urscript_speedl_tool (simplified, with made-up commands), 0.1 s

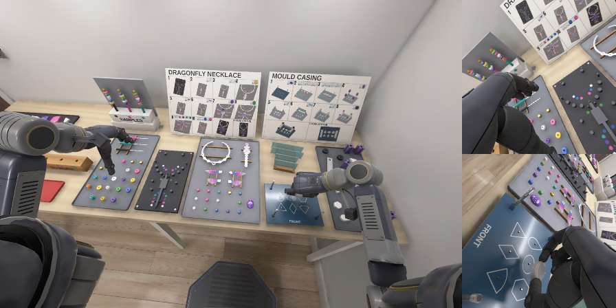R 248 623 285, 3 99 17, -99 0 15, 15, tips 17 26 107, 18 66 108, 6 45 63, -10 43 56, -22 42 51. L -333 433 328, 0 100 0, -9 0 -100, 96, tips 15 12 123, 21 -106 124, 4 -106 125, -13 -107 122, -28 -104 102. Base. Camera 664, 0 80 61, 100 0 0

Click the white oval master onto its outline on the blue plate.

right: speedl(in_tool([0.003, 0.030, 0.017, 0.02, 0.01, -0.17]), a=5)
right: rq_move(254)
right: set_thumb([0.000, 0.000, 0.000])
right: set_index([0.000, 0.000, 0.000])
right: set_middle([0.000, 0.000, 0.000])
right: set_ring([0.000, 0.000, 0.000])
right: set_little([0.000, 0.000, 0.000])
left: speedl(in_tool([0.000, 0.000, 0.000, 0.00, 0.00, 0.00]), a=5)
left: rq_move(0)
left: set_thumb([0.000, 0.000, 0.000])
left: set_index([0.000, 0.000, 0.000])
left: set_middle([0.000, 0.000, 0.000])
left: set_ring([0.000, 0.000, 0.000])
left: set_little([0.000, 0.000, 0.000])
set_base([0.000, 0.000, 0.00])
